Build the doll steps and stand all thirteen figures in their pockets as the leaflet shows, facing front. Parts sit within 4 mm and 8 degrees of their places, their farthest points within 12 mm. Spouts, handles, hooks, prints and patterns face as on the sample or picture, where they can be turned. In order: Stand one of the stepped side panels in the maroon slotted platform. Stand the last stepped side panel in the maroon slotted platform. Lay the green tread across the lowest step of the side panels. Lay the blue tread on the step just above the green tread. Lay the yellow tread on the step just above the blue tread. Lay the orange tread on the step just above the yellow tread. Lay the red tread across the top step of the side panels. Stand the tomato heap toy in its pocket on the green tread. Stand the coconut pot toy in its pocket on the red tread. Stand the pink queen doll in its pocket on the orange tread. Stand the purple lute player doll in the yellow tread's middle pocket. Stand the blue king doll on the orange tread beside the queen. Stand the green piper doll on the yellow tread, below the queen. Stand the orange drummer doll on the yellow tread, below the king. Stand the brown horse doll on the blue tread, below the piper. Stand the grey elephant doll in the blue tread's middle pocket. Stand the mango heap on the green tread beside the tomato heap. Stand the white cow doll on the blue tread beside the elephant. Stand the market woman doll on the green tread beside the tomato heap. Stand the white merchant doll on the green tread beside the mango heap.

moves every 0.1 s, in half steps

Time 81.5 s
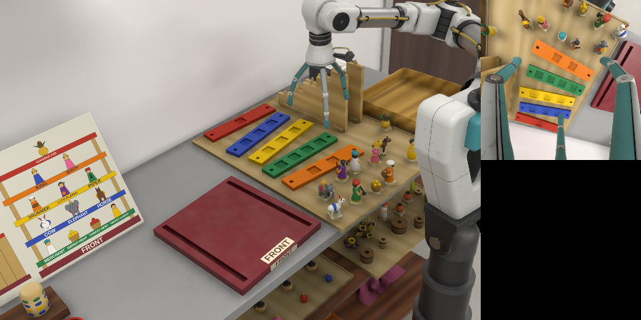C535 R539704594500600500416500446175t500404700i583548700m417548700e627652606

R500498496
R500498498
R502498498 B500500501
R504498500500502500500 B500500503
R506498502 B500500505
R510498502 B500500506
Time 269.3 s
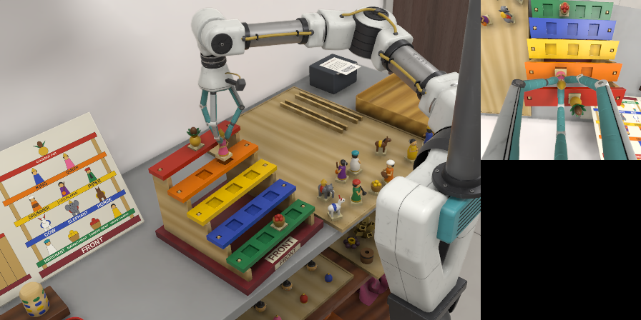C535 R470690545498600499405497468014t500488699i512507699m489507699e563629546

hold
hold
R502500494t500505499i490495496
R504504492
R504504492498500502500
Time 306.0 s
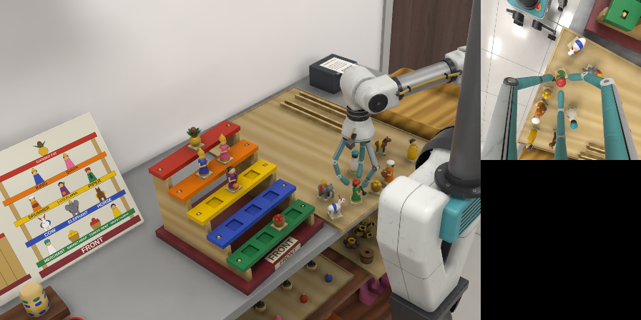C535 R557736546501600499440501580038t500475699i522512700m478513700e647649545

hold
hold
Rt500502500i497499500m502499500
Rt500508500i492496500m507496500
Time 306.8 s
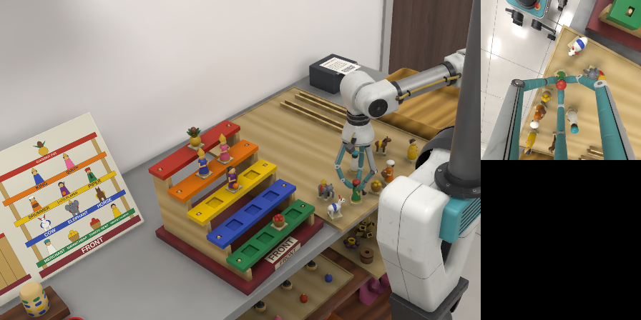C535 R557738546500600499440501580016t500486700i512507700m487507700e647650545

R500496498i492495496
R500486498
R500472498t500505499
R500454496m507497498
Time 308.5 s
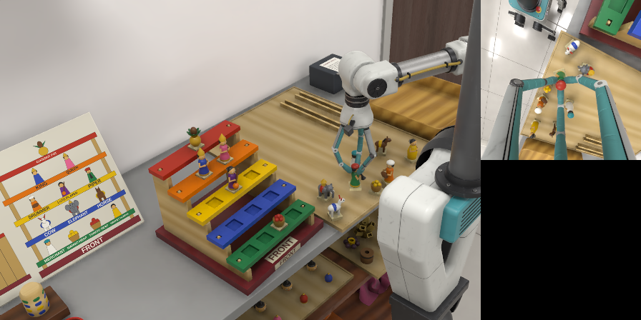C535 R555724546500600499440501580015t500486699i511507699m488507699e647646545

R408430488502514500500
R380422486502528500500
R364418483500540500500i494495498e375442538
R354418481500548502500
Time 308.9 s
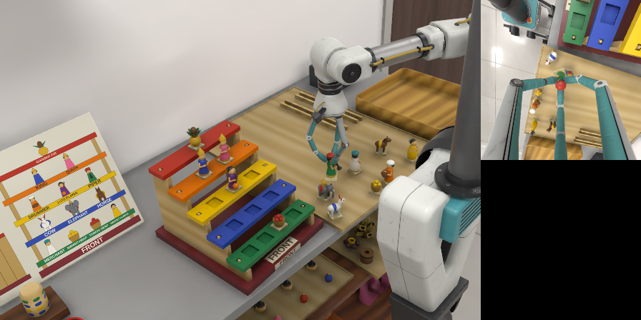C535 R537712544501600500454500589014t500486699i511506699m488507699e630639552

R352420481500552502500
R350422479502554502500
R348428481502554502500
R344434479502556502500e356448491
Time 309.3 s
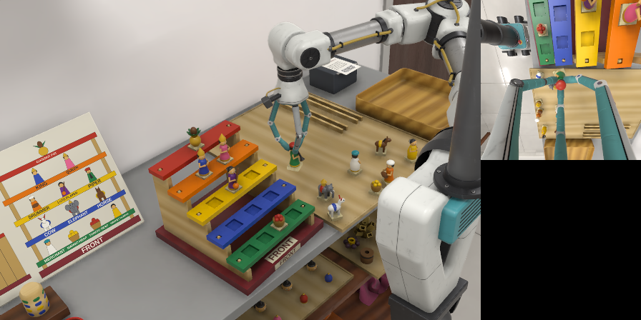C535 R512700542500600500482500598014t500486699i511506699m488507699e606629554

R346446481502556502500
R360472481502542502500
R382500484
R422520489500510502500
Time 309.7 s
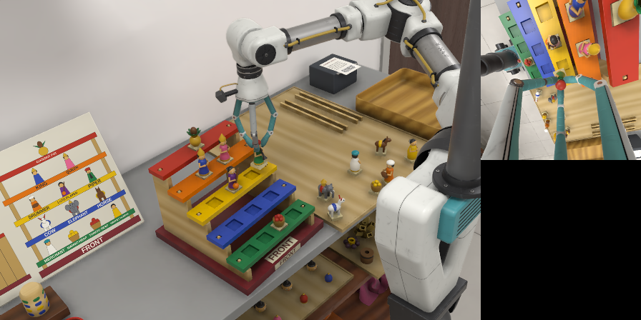C535 R490696540500600501504499600014t500486699i511506699m488507699e583623551

R458526493
R486522498
R498516498
R500510496
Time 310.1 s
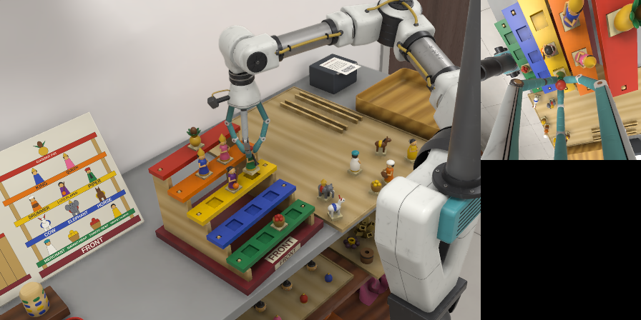C535 R487700540499600501505499600014t500486699i511506699m488507699e578625551

R500506496
hold
R500500496
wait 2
R500502496502502502500
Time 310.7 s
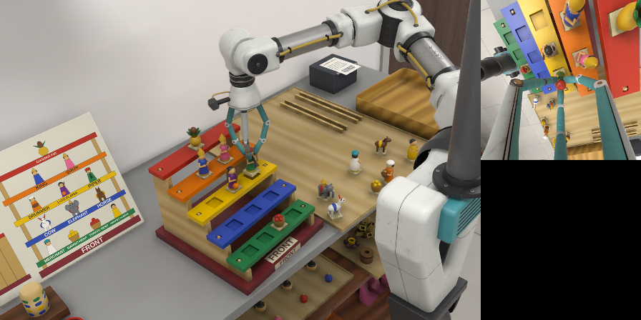C535 R487701539499600501505499600014t500486699i511506699m488507699e578626551

R502506494502504504500
R502508494
R502508494
R500510496
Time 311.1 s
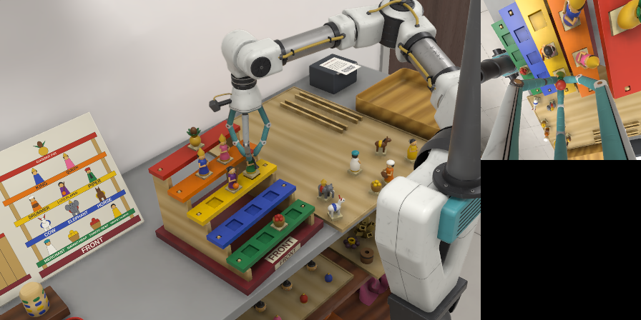C535 R487702539498600501507499600014t500486699i511506699m488507699e579626551

R500510496i493496497
R500508498
hold
R500500496
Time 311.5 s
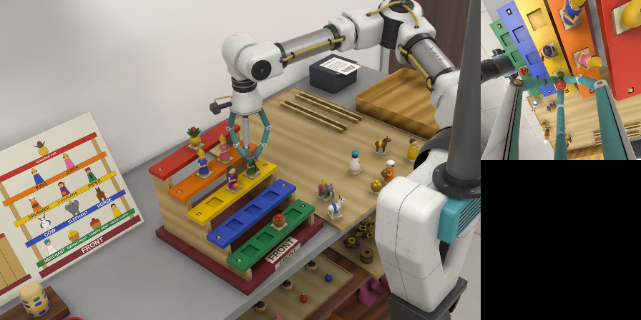C535 R487704539498600501507499600014t500486699i511506699m488506699e579627551

R500500496
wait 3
Rt500503499i497498499m503498499
Rt500499500i500500501m500500501
Ri501500500m499500500
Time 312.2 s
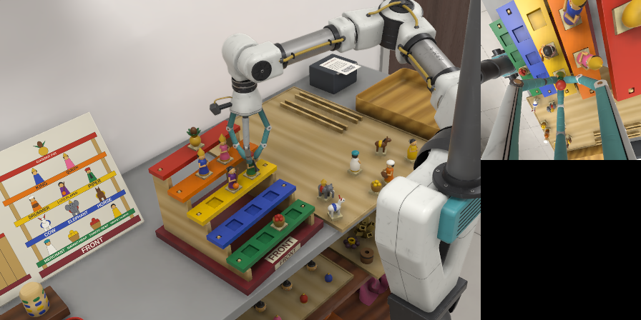C535 R487704539498600501507499600016t500485699i512506699m487507699e579628551

Rt500498500i501501500m499501500
Rt500498500i502501499m498501499
Rt500497500i502501500m497502500
Rt500494500i507504500m494504500
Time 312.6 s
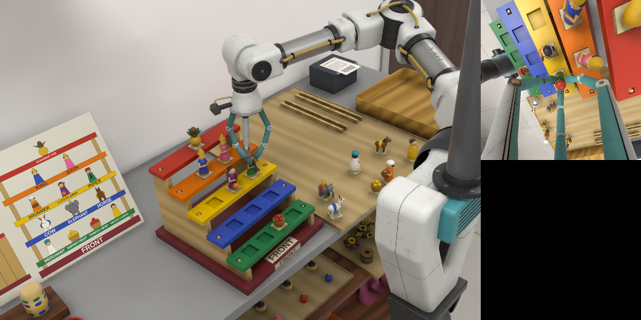C535 R487704539498600501507499600022t500481699i514508699m484509699e579628551

hold
hold
hold
R500486496t500499500i501501500
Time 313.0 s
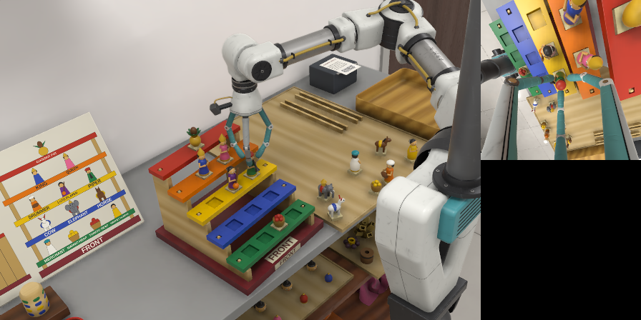C535 R487704539498600501507499600033t500477699i520511699m480511699e579628551

R500464496t500499501
R516444502t500500501e516472496
R546430509
R588444520500500498500t500499500i501501500m498501500
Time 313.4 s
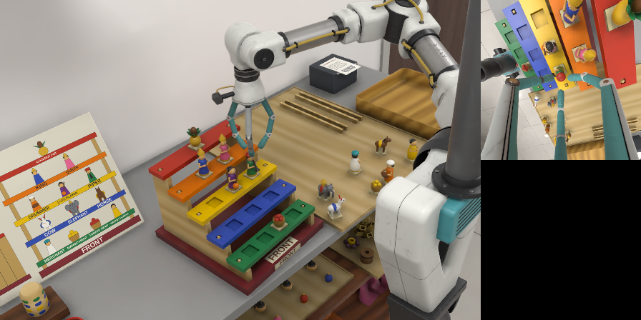C535 R490696540497600502507498600034t500477700i521512699m480511699e582624551

R625474530t500498500
R649508539498500498500
R659530541e660538511
R661544541e660546501
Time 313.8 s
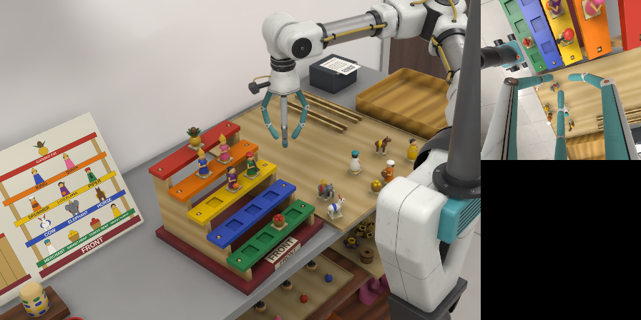C535 R514697547498600501507499600037t500475700i521512699m478512699e604626554

R659550539e662548489
R659552537
R657552537
R657554539500500496500
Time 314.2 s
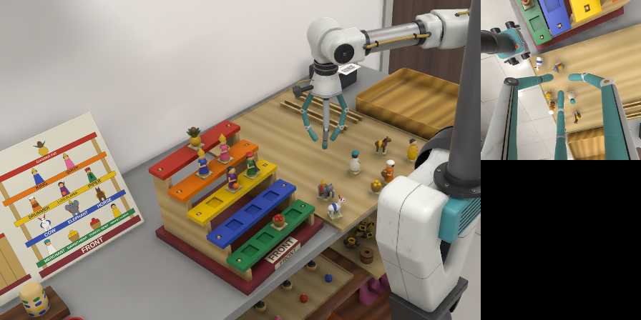C535 R540706554498600501507499600037t500475700i521512699m478512699e630634551

R657556539
R657558539
R657560539500502498500
R651564537
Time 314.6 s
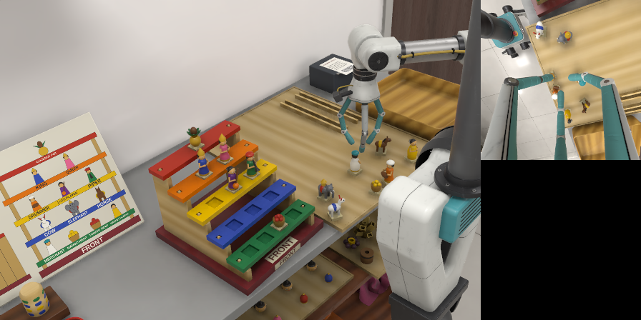C535 R565716561499600500507500600037t500475700i521512699m478512699e653645542

R639566533
R612566526500500498500
R576558517
R542544509
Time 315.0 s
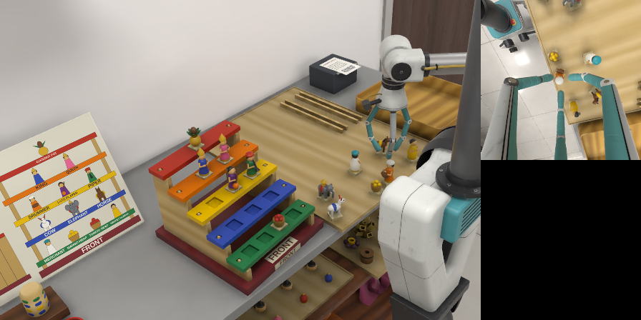C535 R583726566499600500507500600037t500475700i521512699m478512699e667652530

R520528502
hold
R502504498
hold
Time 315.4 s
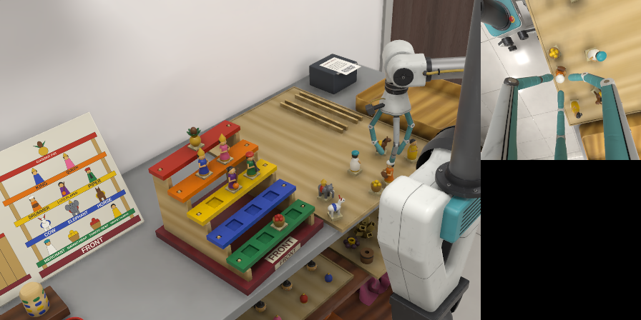C535 R584729566499600500507500600037t500475700i521512699m478512699e669652529

hold
hold
R502516496
R502536494500502498500
R502548494
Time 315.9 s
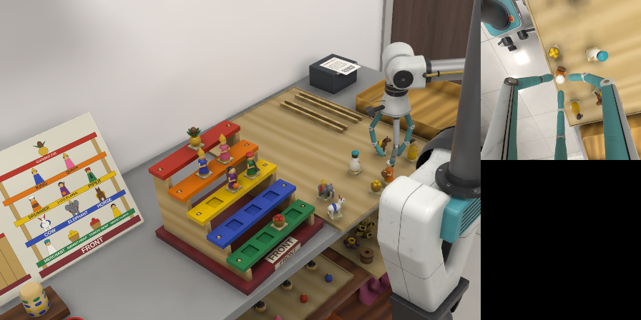C535 R585732566500600500507500600037t500475700i521512699m478512699e669652529

R500546496
R500532496
hold
hold
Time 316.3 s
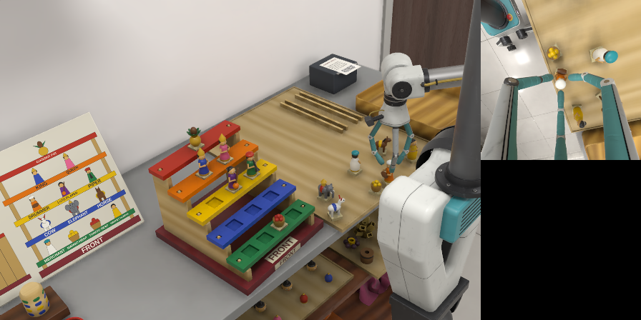C535 R585738566501600500508500600037t500475700i521512699m478512699e668652530

Rt500503500i498499500m502499500
Rt500509500i493496500m507496500
Rt500513500i490494500m510494500
Rt500506500i490494500m510494500
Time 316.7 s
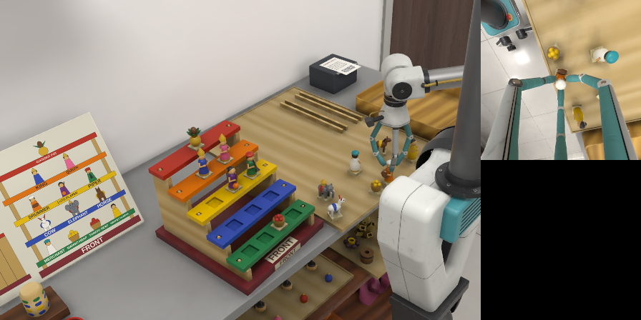C535 R585738566500600500508500600021t500484700i515509699m485509699e668652530

Rt500505498i495497498m505497498
Rt500508497i492496497m508496497
R500494496
R500484496
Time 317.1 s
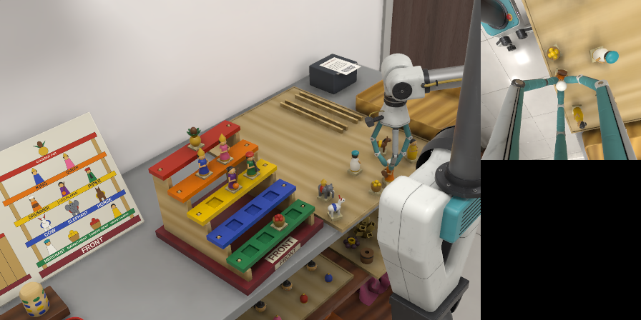C535 R585738566500600500508500600014t500488699i512507699m488507699e668652530

R500472496t500505499i492495497m508495497
R500456498
R500446498
R500446498
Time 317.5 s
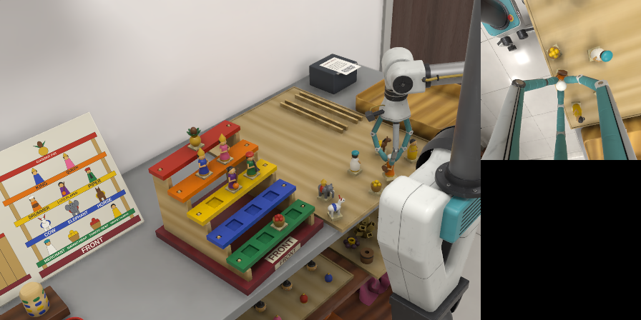C535 R585733566500600500508500600014t500488699i512507699m488507699e669652529

R500458496
R500470496
R500482496
hold
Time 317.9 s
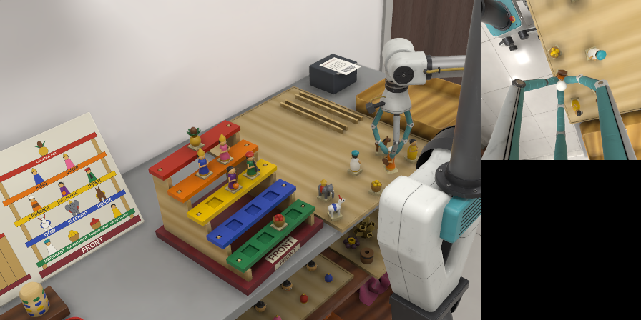C535 R585727566500600500508500600014t500488699i512507699m488507699e669652529

R500494498
hold
hold
hold
R492478492
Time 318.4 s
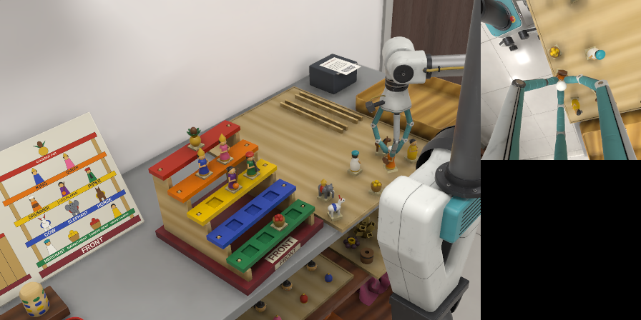C535 R585727566500600500508500600014t500488699i512507699m488507699e669652529

R480456488
R448432475500496500500
R417418462500488500500
R387414448500468500500
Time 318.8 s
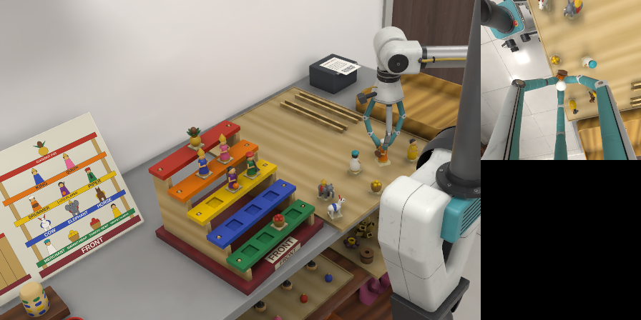C535 R576717562500600500505500600014t500488699i512507699m488507699e665650533

R369418440500448500500
R359424433500434500500e391436568
R355430433500430500500
R359436435500426500500
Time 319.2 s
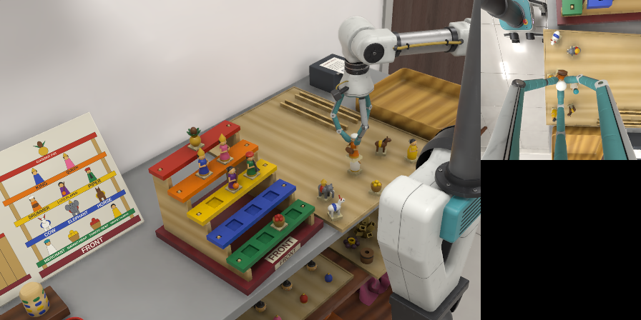C535 R554705553500600501470500595014t500488699i512507699m488507699e647641545

R363442435500422500500
R367446438500418502500m508497497
R367446438498416502500e375450528
R367446438500416502500e374452520
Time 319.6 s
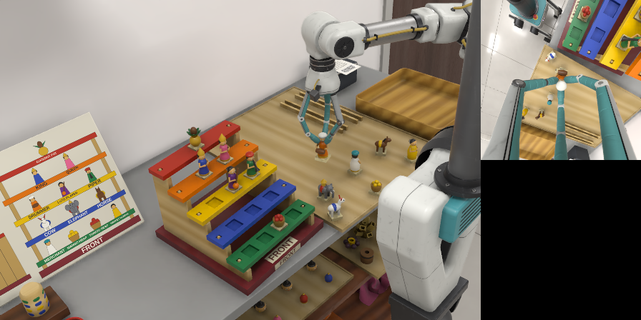C535 R532696543500600500431500572014t500488699i512507699m488507699e625631552

R367444438500416502500e370454512
R367446438500416502500e368458504
R367446438500416502500
R369448438500416500500
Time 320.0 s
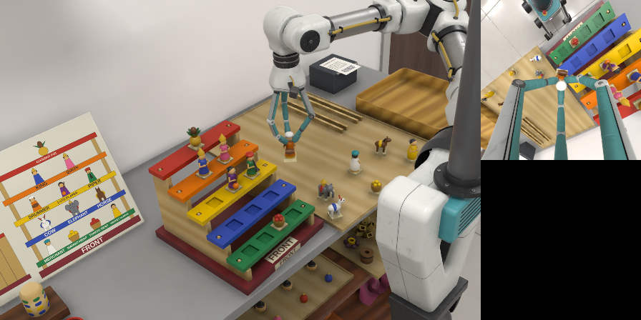C535 R510688534499600500406499533014t500488699i512507699m488507699e602623553

R369448438502416502500
R367450438502416502500
R367454438502416502500e369480466
R371468440502416500500
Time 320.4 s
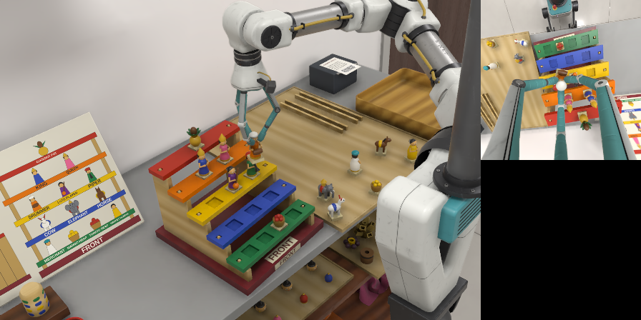C535 R489680524499600501401499486014t500488699i512507699m488507699e579619549

R377486442502420500500
R379522444502434502500
R385556446500454502500
R409590458e418548474
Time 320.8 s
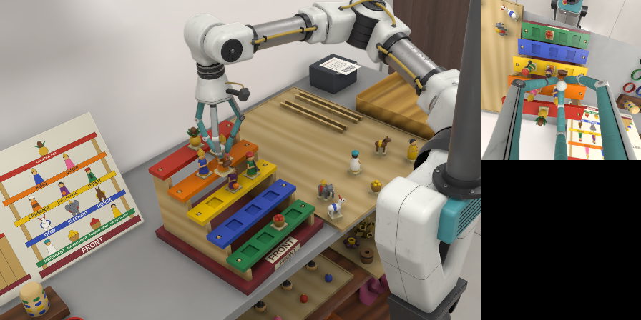C535 R469684516499600500412500453014t500488699i512507699m488507699e559621542

R439604471i491496497m507495498e448550487
R470590483502496502500
R490564492
R498536494
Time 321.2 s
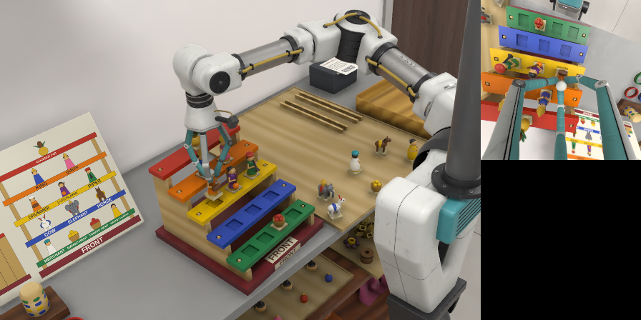C535 R464698513499600501413499451014t500488699i511507699m487507699e552628540

R500522496
R500512496
Ri493495497m509496497
R500502496
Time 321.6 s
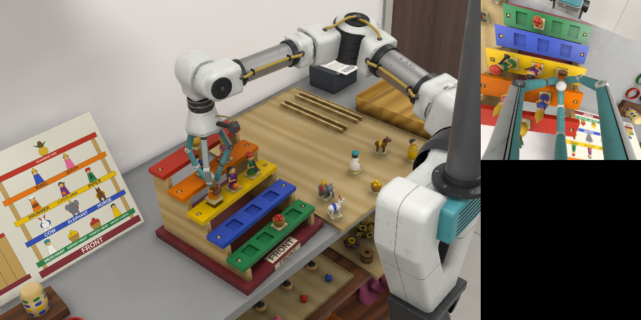C535 R464701513498600501413499450014t500488699i512507699m488507699e552630541

hold
hold
R500504494500498502500
R502508494502496502500
R502510494
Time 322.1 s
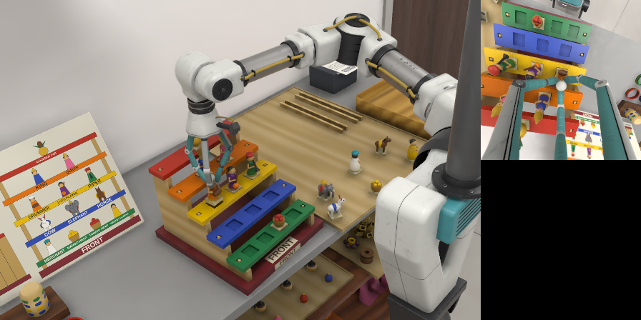C535 R464702513498600501414499450014t500488699i512507699m488507699e552630541

R502508496
R500508496
R500508496
R500508496
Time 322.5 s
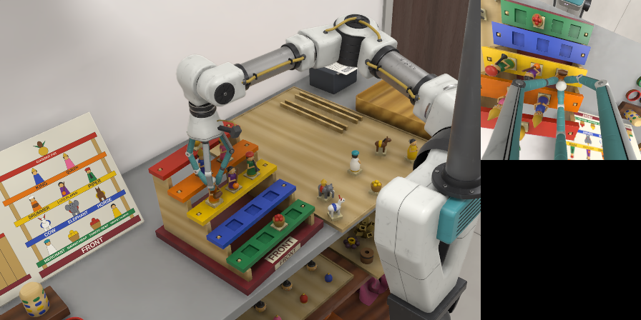C535 R464703513497600502414499449014t500488699i512507699m488507699e552631541

hold
R500502496
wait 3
Rt500502499i496498499m504498499
Rt500499500i500500501m500500501
Ri501500500m499501500
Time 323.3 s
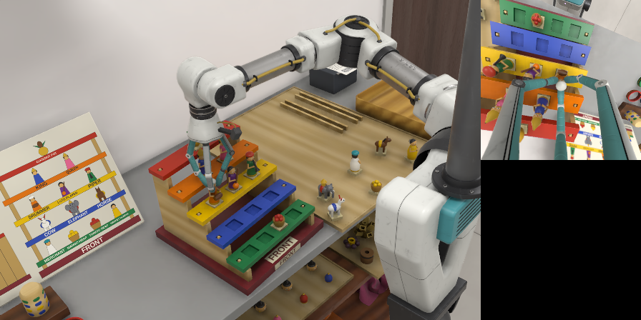C535 R464704513497600502414499449015t500487699i513507699m487507700e552632541

Rt500499500i501501499m499501499
Rt500498500i502501499m498501499
Rt500497500i502502500m498501500
Rt500491500i506504500m494503500
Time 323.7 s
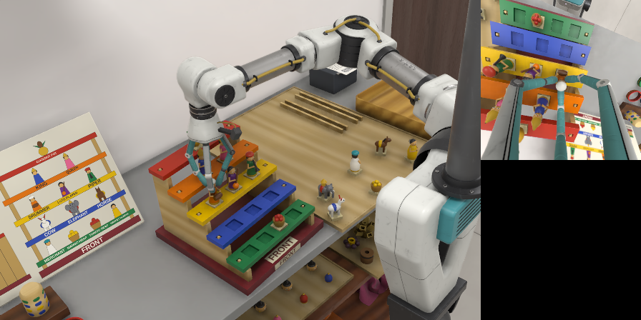C535 R464704513497600502414499449020t500485699i515508699m485509699e552632541

hold
Ri504502500m496502500
Ri501500501
R500486496
